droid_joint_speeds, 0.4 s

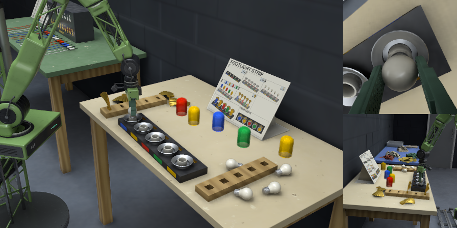R joints -16 24 130 0 25 168, 602 157 79, 0 0 -100, -47 88 0, 43. Torso joints 547. Base. Camera 1202 -1546 959, -21 87 -44, 97 23 0

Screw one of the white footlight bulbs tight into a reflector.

[0.00, 0.00, 0.00, 0.00, 0.00, -0.01, 0.47, 0.000, 0.000, 0.000, 0.000]
